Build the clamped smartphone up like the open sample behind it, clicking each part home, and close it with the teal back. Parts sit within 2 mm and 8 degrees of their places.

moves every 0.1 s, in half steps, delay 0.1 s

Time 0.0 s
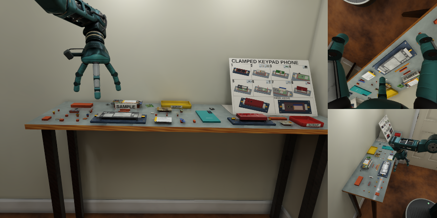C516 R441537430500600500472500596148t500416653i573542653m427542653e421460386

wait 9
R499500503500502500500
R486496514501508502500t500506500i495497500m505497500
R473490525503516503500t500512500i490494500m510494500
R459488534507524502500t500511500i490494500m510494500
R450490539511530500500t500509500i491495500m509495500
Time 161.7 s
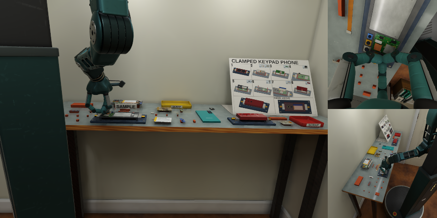C516 R435567460500600508481508402000t500492638i507504638m493504638e465494384

R499514498493504498500
R501518497m504498497
R501518497t500508495i490494492m509495493
R501522497t500517487i480488480m520489481
R501526497t500523479i472484467m527484468
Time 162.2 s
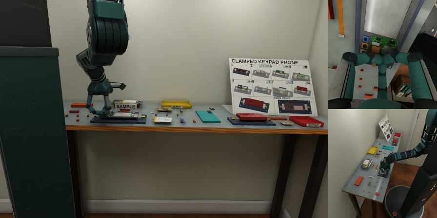C516 R435569459500600500476500403000t500493636i507504637m493504636e463494388

Rt500524478i471483465m528484466
R499524498t500523479i471483466m528484467
R499524498498500501500
hold
hold
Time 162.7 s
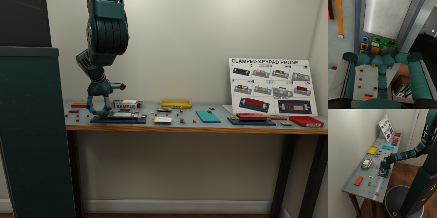C516 R435570459500600501476501403000t500494635i506504635m494504635e463494388

R501506497
R506490498498502501500t500523480i472484467m528484468
R526478501500510500500t500516486i478488477m521488478
R548474504500520500500t500501495i494496492m506497492
R575482500500530500500t500490500i507504499m493504500
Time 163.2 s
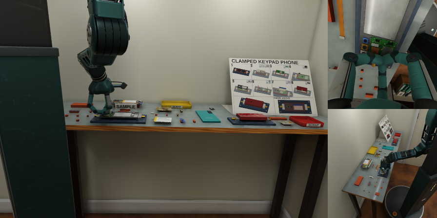C516 R437568459500600500474500404000t500495636i506503636m494503636e463494386

R593490504502536499500t500490501i508505501m492505501
R605494507502542499500t500492502
R609496507499544498500
R609496507499544498500i502501500
R609496507499544498500
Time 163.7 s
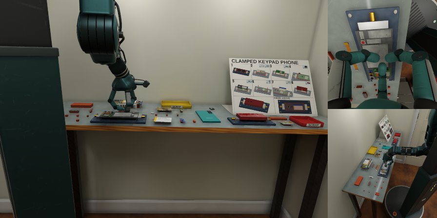C516 R461565460499600500443499418015t500484636i513508637m487508636e458494382

R611496506501544497500
R613496506501544497500
R613496508499544498500
R612496508499544498500
R610494509499544496500
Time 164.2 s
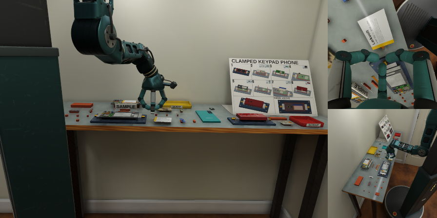C516 R491564461499600500415499447016t500484636i514508636m486508636e455495391

R606494506499542496500
R596494506499536498500
R578498503499530498500
R550506503499520498500
R527514503499512498500
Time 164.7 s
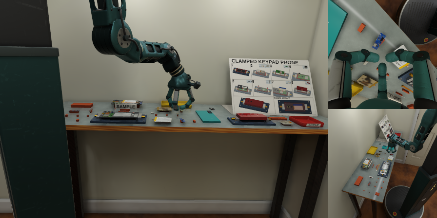C516 R516563463499600500402499480016t500484636i514508636m486508636e463494406

R511510502
R503502501
hold
hold
R500516500502498499500
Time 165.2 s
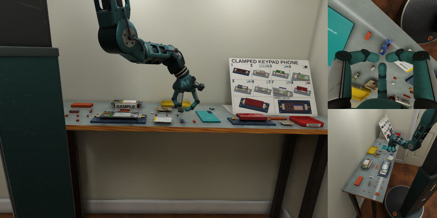C516 R520565463500600500401500485016t500484636i514508636m486508636e465494408

R501532502502496499500
R499534503500496500500
R499526503499496498500
R501522502
R500520500
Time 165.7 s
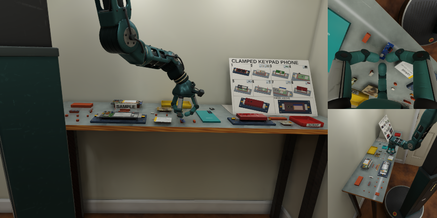C516 R520571464500600500402500483016t500484636i514508636m486508636e466494409

R500512500
R500504500
hold
Rt500503500i498499500m502499500
Rt500505500i496498500m504498500
Rm504497500
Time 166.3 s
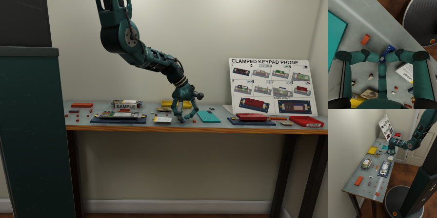C516 R520574464501600500402501482015t500484636i514508636m486508637e466494410

Rt500504500i496498500m504497500
Rt500504500i496498500m504497500
Rt500504500i496498500m505497500
Rt500500499i499499499m501499499
Rt500502498i496498497m504498497
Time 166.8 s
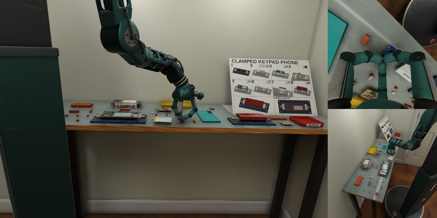C516 R520573464501600500402501482005t500490637i510506637m491505638e466494410

Rt500503497i495497495m505497495
Rt500502498i496498497m504498497
hold
Rm504498497
hold
R500498500
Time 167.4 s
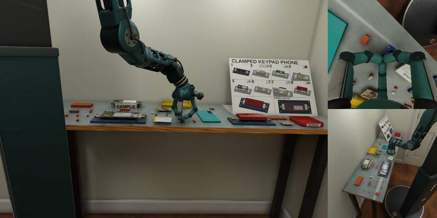C516 R520573464501600500402501482005t500490636i510506637m491505637e466494410

R500486500
R500470500
R494462502
R485462501
R472474500500502500500
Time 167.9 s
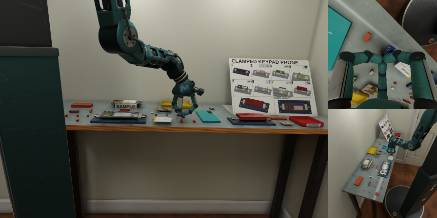C516 R520568464501600500402501482005t500490636i510506637m491505637e465494408

R455486499500504500500
R434494501500506500500
R417496500501508502500
R404496499501510502500
R396494500500510500500i496497497
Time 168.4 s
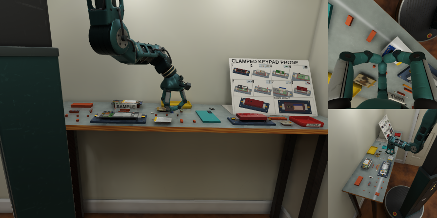C516 R505564464501600500401501486005t500490636i510506637m491505637e459495403

R392492501500510500500
R394494500499510503500
R406496500499508503500
R425498500499508503500
R449506501
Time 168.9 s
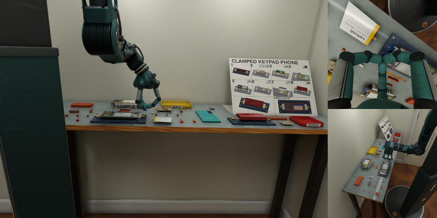C516 R478562464502600500400502495005t500490636i510506637m491505637e457495398

R473514501
R489512500
hold
hold
hold
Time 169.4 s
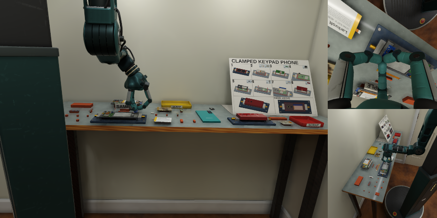C516 R471564464501600500400501497005t500490636i510506637m491505637e457495398

R500510500500502500500
R499518503
R499518503
R501514502
R500512500i496496496
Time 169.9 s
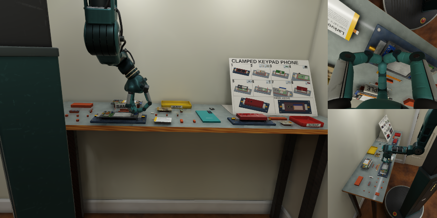C516 R471567464501600500400501498005t500490636i510506637m491505637e457495400

R500510500t500502499i497497497m503498497
R500506500t500501500i499499499m501499499
Rt500499500i501500500m499500500
Rt500498500i501501500m499501500
Rt500497500i502501500m498501500
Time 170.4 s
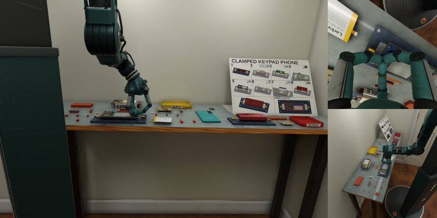C516 R471569464501600500400501498005t500489636i510506636m491505636e457495400

Rt500495500i504502500m495503500
hold
Ri502501500
hold
hold
R500492500
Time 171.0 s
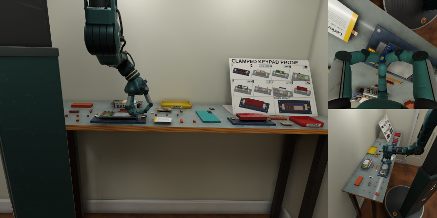C516 R471569464501600500400501498015t500484636i514508636m486508637e457495400

R499486498502502499500
R502490495502512493500t500503499i496498498m504498498
R504496492504522488500t500502500i499499500m502499500
R504500492507528485500t500503498i496497497m505497497
R503502490506530483500t500500501i500500501m500500501
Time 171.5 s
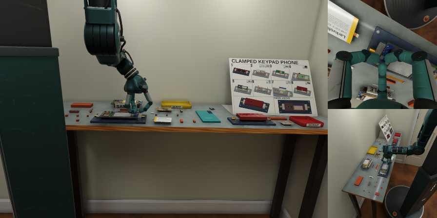C516 R471567463505600501400505507011t500486636i512507636m488507636e457495400

R503504490506530483500
R503504490507526485500
R502508493505516492500
R501512496501506497500
R499516498
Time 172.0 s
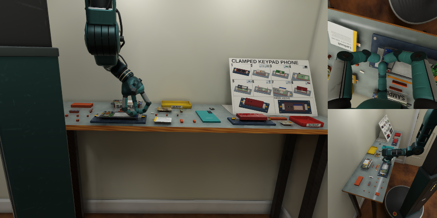C516 R472568461519598505406517530011t500486637i512507636m488507636e456495401

R499516498
R499520498i501501501m499501501
R499524496m498501502
R501524497
Ri503502504m497501504
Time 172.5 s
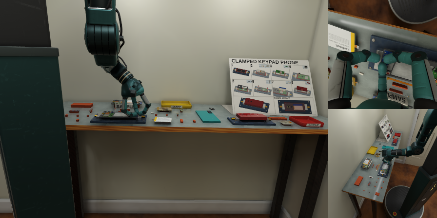C516 R472570461519598505406517531009t500486637i510506634m489506634e456495402

Ri504502504
R501522497i504502505m497502505
Ri505503506
R501526497m496502506
R501528497
Ri506503507m495503507
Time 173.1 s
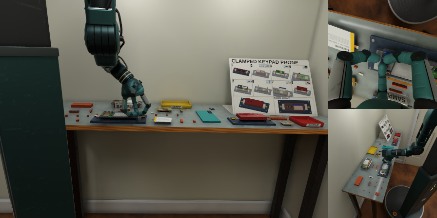C516 R472570461518598505406516531009t500486637i510506634m489506634e456495402

Ri506504507
Ri507504507m495503508
Ri507504508m494503508
R501526497i508505508
R501512497m493504509
R502496499i509505508
R509480512498498501500
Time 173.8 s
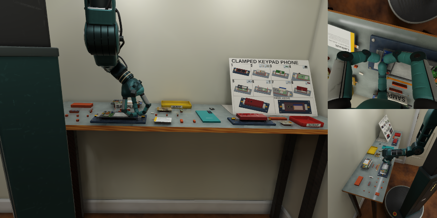C516 R472569461518598505406516531009t500486637i510506636m489506636e456495402

R517470528497496503500t500498500i509505505m491505506
R528476547496496508500t500497500i502501499m496502500
R536484564496494512500i498499495m501499495
R543490578497492514500i496498495m504498494
R545492583495492515500i497498496
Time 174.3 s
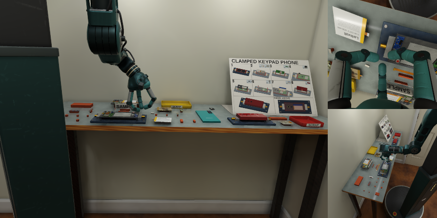C516 R476564468514599503405512528023t500484637i519511642m482511642e456494409

R542492574497492514500
R535494560498494511500
R522504537498496507500
R509512518
R502512506
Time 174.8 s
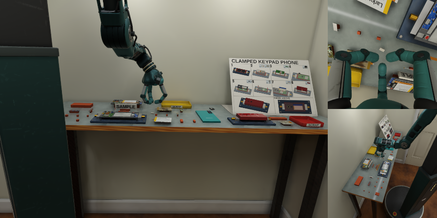C516 R487563487501600500402501521018t500483637i515509637m485509637e461489427

hold
hold
hold
R500514500501500502500
R500528500
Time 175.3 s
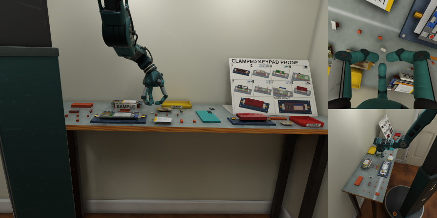C516 R487565488501600500402501521018t500483637i515509637m485509637e461489429

R500534500
R500532500
R500526500
R499522498
R499520498
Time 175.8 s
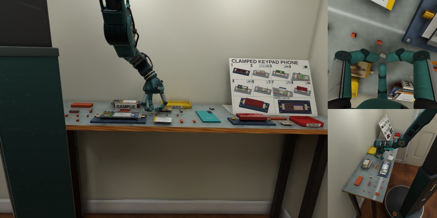C516 R487573488500600500402500521018t500483637i515509637m485509637e462488432

R500518500
hold
hold
hold
Rt500505500i496497500m505497500
hold
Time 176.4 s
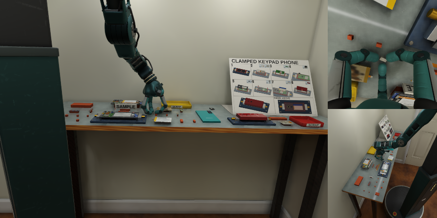C516 R487576488500600500402500521018t500483637i515509637m485509637e462487434

Ri496497500
Rt500505500i495497500m505497499
Ri500500499m501499499
Rt500500499i498499498m502499498
Rt500501498i495497496m505497496
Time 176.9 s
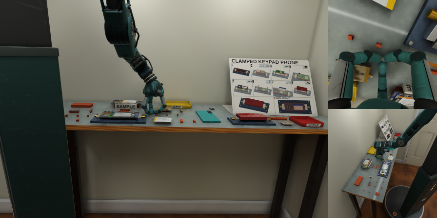C516 R487575488500600500402500521008t500489637i511507638m489506638e462487434

R500502500i494496496m506497496
Rt500502498
Rt500501499
hold
hold
R500486500
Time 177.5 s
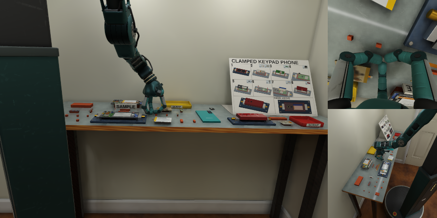C516 R487576488500600500402500521007t500491635i512507637m489506637e462487434

R500472500
R500464500
R499462498
R493466492500496500500
R486472486500494500500
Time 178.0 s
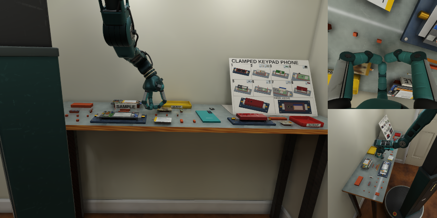C516 R487569487500600500402500521007t500491635i512507637m489506637e461489430

R476482475500490500500
R468488465500488500500
R458492454500482500500
R451492448500480500500
R452492449500480500500
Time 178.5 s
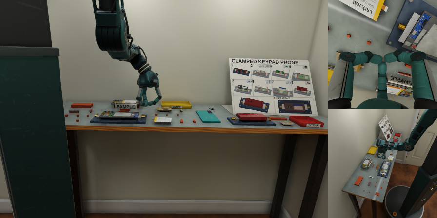C516 R480564480500600500401500511007t500491635i512507637m489506637e458493417

R458494456500482500500
R472506470
R486514486499494503500
R496512495
hold
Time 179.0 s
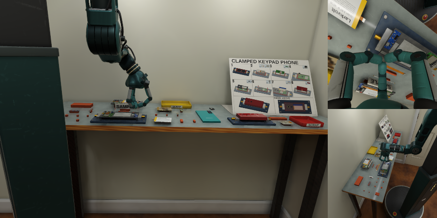C516 R471564470500600500400500498007t500491635i512507637m489506637e456495405

hold
hold
R501510502
R503518503499502498500
R505518502
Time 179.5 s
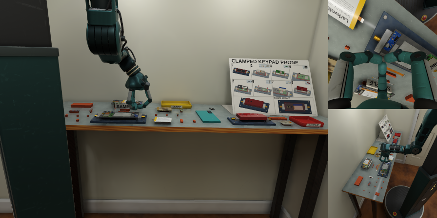C516 R471566470500600500400500498007t500491635i512507637m489506637e456495405

R503514501
R502512499
R499510498i495497497m504497497
R499506498i498499499m502499499
Rt500499500i501500500m499500500
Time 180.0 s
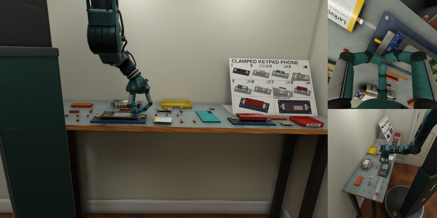C516 R471569470500600500400500498007t500491635i512507637m489506637e456495406

Rt500498500i501501500m499501500
Rt500497500i502501500m498501500
Rt500495501i504502500m496503500
R500500500t500495501i502501499
Rt500496501m498501499
